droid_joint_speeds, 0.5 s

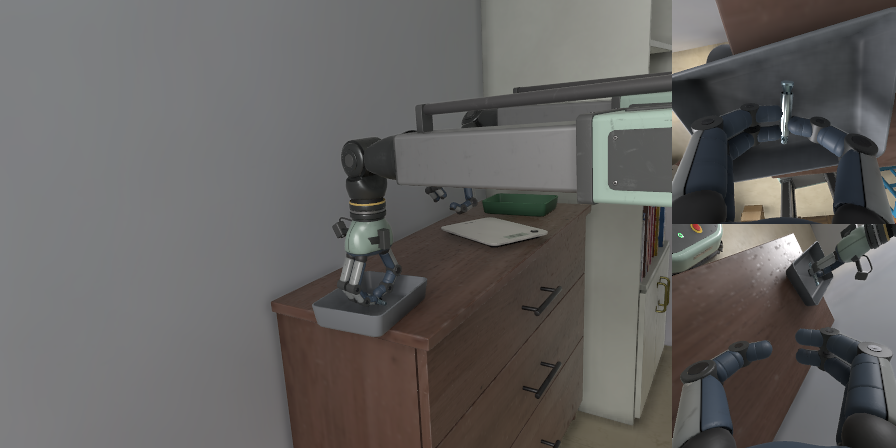R joints 38 90 260 47 -111 -78, 620 -405 126, 14 76 -64, 60 45 66, 23, tips 0 -21 129, 12 19 130, -12 19 130. L joints -24 89 241 0 -87 91, 663 -98 22, 3 -1 -100, -39 -92 0, 5, tips 0 12 129, 12 -9 131, -12 -9 131. Torso joints 495. Camera 313 636 348, 47 -85 -22, -88 -46 -9

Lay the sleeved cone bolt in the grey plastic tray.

[0.00, 0.00, 0.000, 0.00, 0.00, 0.00, 0.82, 0.000, 0.000, 0.000, 0.000, 0.000, 0.000, 0.000, 0.000, 0.000, 0.00, -0.03, 0.007, 0.01, 0.01, 0.00, 1.00, 0.000, 0.000, 0.000, 0.000, 0.000, 0.000, 0.000, 0.000, 0.000, 0.000]
